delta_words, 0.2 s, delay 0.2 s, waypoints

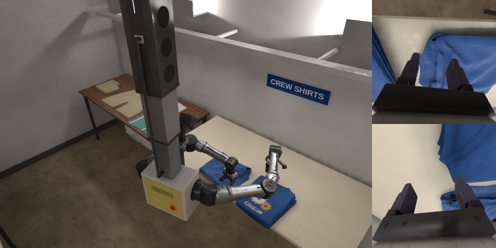R 528 1412 1473, -4 100 5, -69 1 -73, 74. L 215 1436 1394, -5 100 8, -57 -9 82, 53. Base. Camera 1529, -4 55 83, 100 7 0

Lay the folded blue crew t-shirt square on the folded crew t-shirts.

R left 47 up 2 away 28 tipaway 2 ccw 36 close 4 L left 2 down 7 near 1 tipaway 1 cw 2 tipleft 1 B500500500
